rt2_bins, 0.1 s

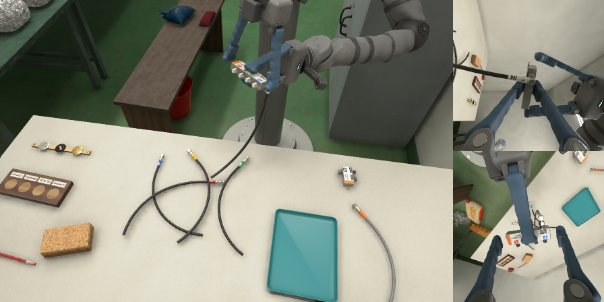R 639 -45 295, 19 -17 -97, 65 76 0, 124. L 638 -42 281, 73 -63 25, -19 16 97, 16. Camera 1228 13 753, -61 -13 -78, -16 99 -4

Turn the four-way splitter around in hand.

0 125 129 146 128 128 128 1 128 128 128 123 134 126 255
